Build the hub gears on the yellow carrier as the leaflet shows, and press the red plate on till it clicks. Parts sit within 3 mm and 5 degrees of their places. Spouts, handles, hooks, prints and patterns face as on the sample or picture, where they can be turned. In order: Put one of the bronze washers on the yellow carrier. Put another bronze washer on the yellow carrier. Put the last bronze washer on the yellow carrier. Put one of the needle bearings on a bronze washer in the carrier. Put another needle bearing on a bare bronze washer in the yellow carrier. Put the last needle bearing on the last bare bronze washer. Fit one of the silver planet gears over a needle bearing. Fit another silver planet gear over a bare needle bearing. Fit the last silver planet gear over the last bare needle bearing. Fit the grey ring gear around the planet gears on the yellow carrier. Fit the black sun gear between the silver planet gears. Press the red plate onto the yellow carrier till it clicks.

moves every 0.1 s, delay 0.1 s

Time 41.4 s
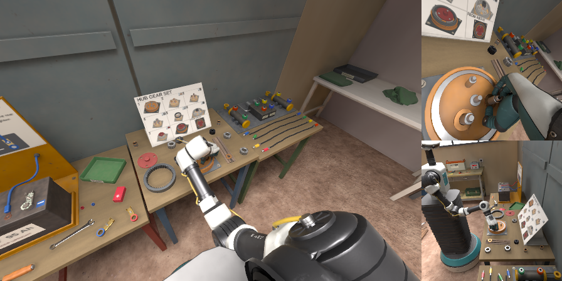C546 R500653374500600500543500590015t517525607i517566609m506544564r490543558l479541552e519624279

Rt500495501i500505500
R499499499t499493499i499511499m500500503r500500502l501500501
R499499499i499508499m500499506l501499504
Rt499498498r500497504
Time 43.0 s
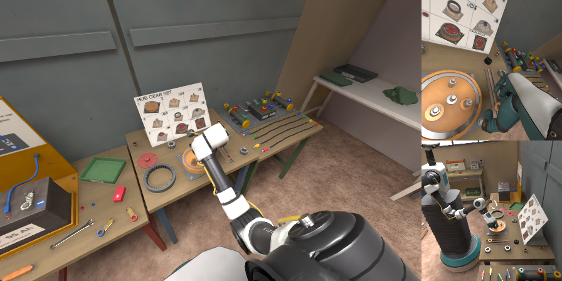C546 R509639376500600500519500598026t516518606i516575608m506544574r490540566l479539560e535624285

R523499504501482500500
R522499504500482500500
R522499505500482501500
R521503504500482501500
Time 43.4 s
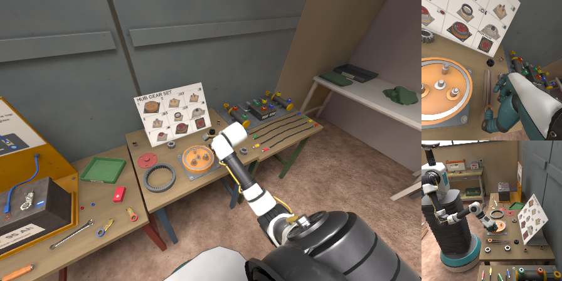C546 R519639379500600500490500600026t516518606i516575608m506544574r490540566l479539560e556620288

R520510503500483500500
R516517502500488500500
R509520501500493501500
R503516500
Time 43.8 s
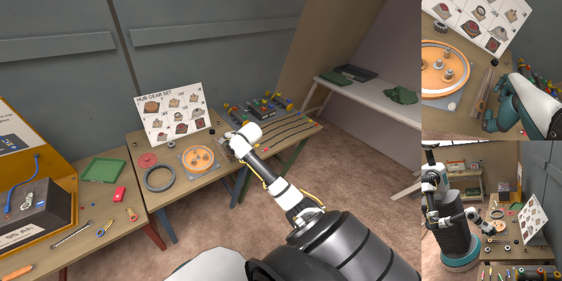C546 R527643380500600500467500595026t516518606i516575608m506544574r490540566l479539560e573612289

hold
hold
R499498499
hold
R499499499
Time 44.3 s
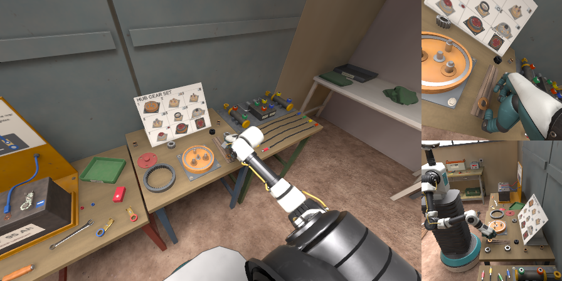C546 R528648381499600500465500594026t516518606i516575608m506544574r490540566l479539560e574612288

R499504500500498500500
R499509500500496500500
R500513500
R500515499500498500500
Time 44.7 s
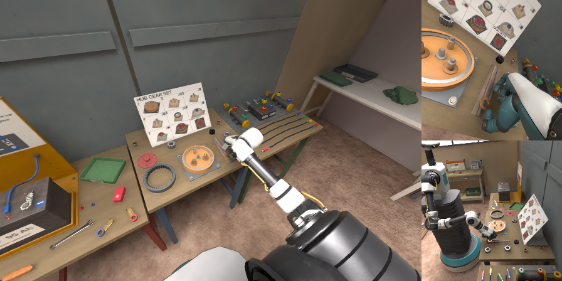C546 R528651381499600500462500593026t516518606i516575608m506544574r490540566l479539560e574613287

R499514499
R499511499
R499507499
R500504499
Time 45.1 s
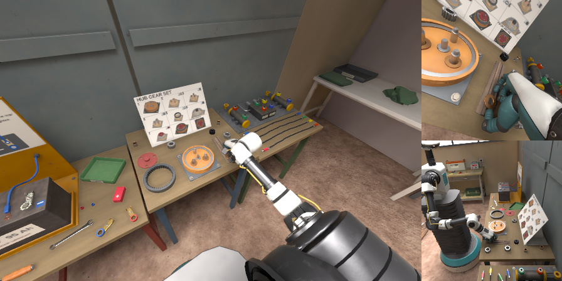C546 R528657381499600499461500592026t516518606i516575608m506544574r490540566l479539560e571615286

hold
hold
hold
Rt501511500i501488500
hold
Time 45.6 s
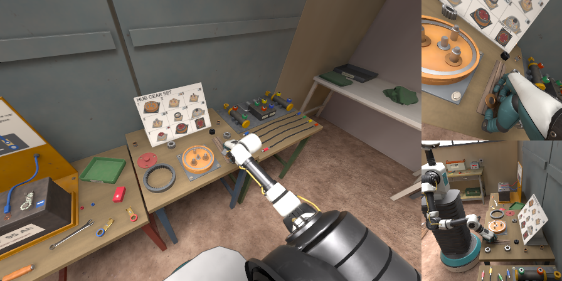C546 R528658381499600500461500592026t516518606i516575608m506544574r490540566l479539560e571615286

Ri501488500
Rt500501500i500499499
Rt500497499i501497498m500500499r500500499l500500499
Rt500500498i501494496m500500497r500500497l501500497
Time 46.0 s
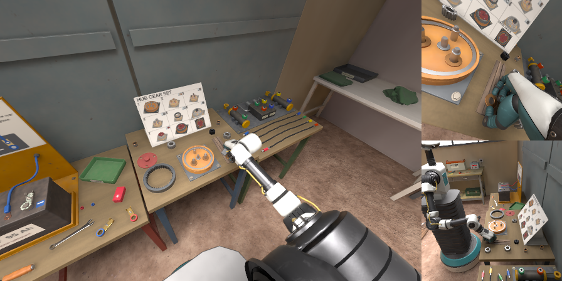C546 R528658381499600500461500592015t517525607i517567609m506544574r490540566l479539560e571615286

Rt500501498
Rt500502499i500497499m500500497r500500497
Rt500505499i501494499m500500497r500500497l500500498
Rt500506498i501493498m500500497l500500498
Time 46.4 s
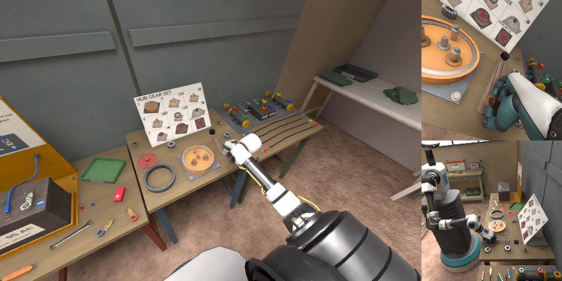C546 R528658381499600499461500592016t517523606i517566607m506544571r490540563l479539557e571615286

Rt500506498i501492498m500500497r500500497l500500498
Rt500507497i501491497m500500497l501501498
hold
Ri502490496m500500497r500501498l500501498
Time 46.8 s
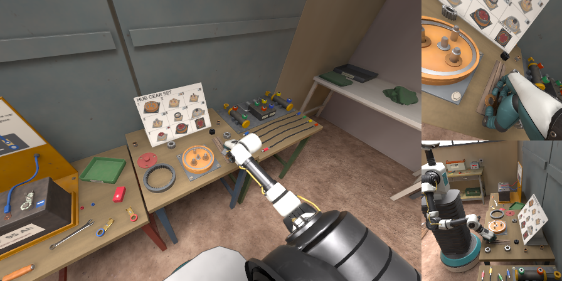C546 R528657381499600500461500592016t517524607i517566608m506544568r491540560l479539555e571615286

R500498500
R500496500
R499493499t500506497m500501498r499501498l500501498
R499489499
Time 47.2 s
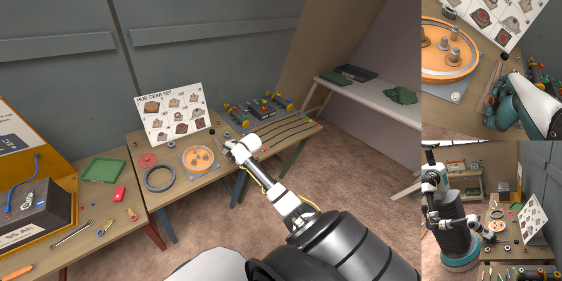C546 R528657381499600499461500592015t517525607i518566608m506544565r491540558l479540553e571615286

R499485499
R500483499r500502499
R499483499
R499484499
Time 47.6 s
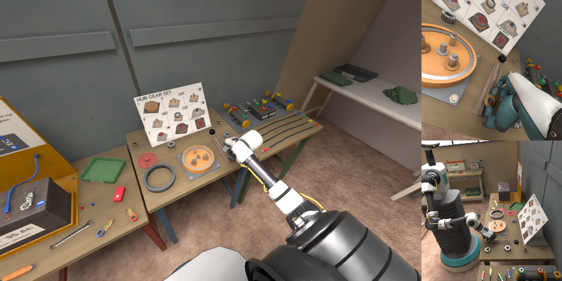C546 R528652381499600500461500592016t517525607i518566608m506545563r490542556l478541551e573613287

R499488500
R500493499
R500497499
hold
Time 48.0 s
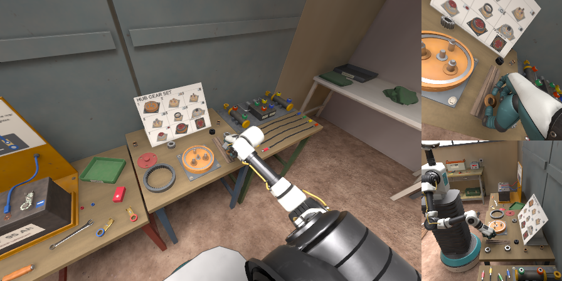C546 R528648381499600500461500592016t517525607i518566608m506545563r490543556l478541551e575612288

hold
hold
R498487497501498499500
R495476493501495499500
R489470484500490500500
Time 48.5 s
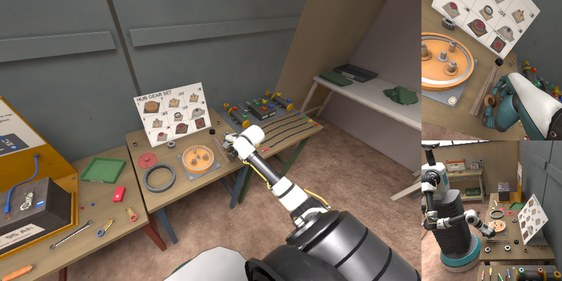C546 R528645380500600500459500591016t517525607i518566608m506545563r490543556l478541551e576611288

R484471476499485500500
R480475471500481500500
R479481470500480500500
R479487471500480501500
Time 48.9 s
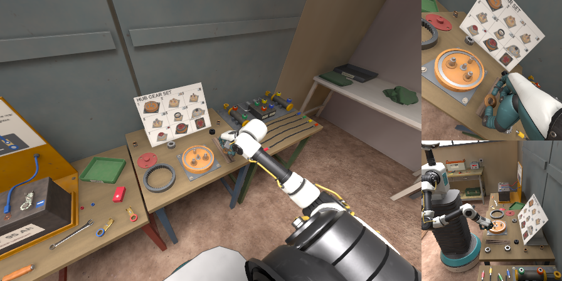C546 R521635371500600500440500580016t517525607i518566608m506545563r490543556l478541551e583605290

R480489473500481501500
R483491478499485500500
R488493484499489500500
R493496492
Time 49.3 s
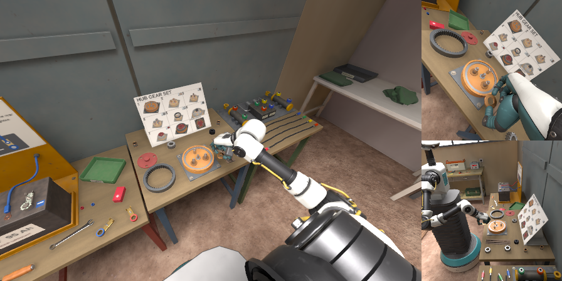C546 R514631361500600500423500564016t518525607i518566608m506545563r490543556l478541551e586602289

R497498497500498500500
hold
hold
R499499499
B501497503
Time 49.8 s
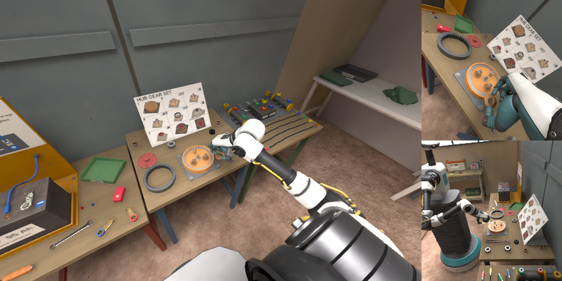C546 R513631360500600500421500561016t518525607i518566608m506545563r490543556l478541551e586603290

B506489510
B512477521
B519465532
B524455542
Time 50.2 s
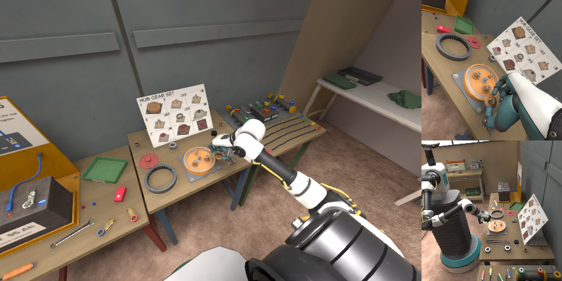C545 R514630361500600501421499561016t518525607i518566608m506545563r490543556l478541551e587602292

B528448548
B529446550
B530446550
B528450548
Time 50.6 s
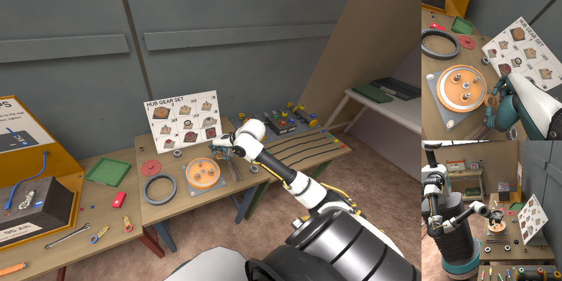C546 R513631360500600500421500561016t518525607i518566608m506545563r490543556l478541551e586602290

B524456542
B520463535
B514474524
B507487513
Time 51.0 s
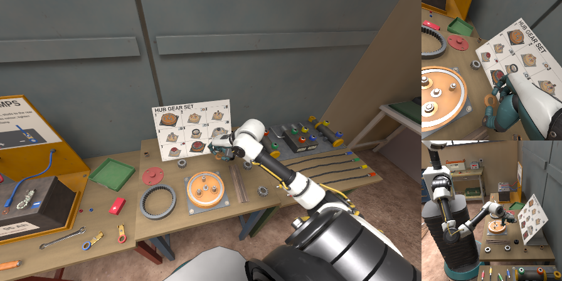C546 R512631359500600500421500561016t518525607i518566608m506545563r490543556l478541551e585603288

hold
hold
hold
hold
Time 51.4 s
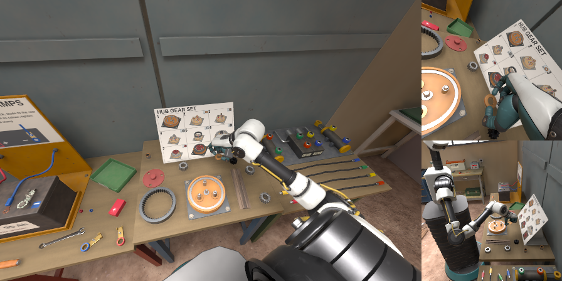C546 R512630359500600500421500561016t518525607i518566608m506545563r490543556l478541551e585603289

hold
hold
Rt499506496i501491497
hold
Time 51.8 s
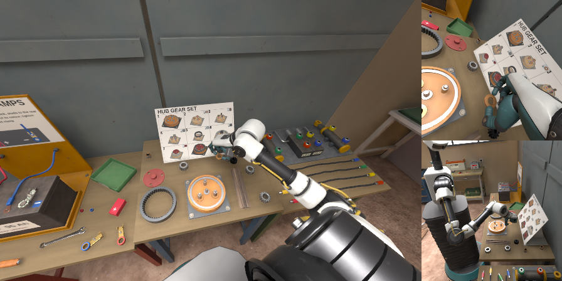C546 R513631360500600500421500561016t518525607i518566608m506545563r490543556l478541551e586602289

hold
hold
R499499499
R500504499i502489495e503501501
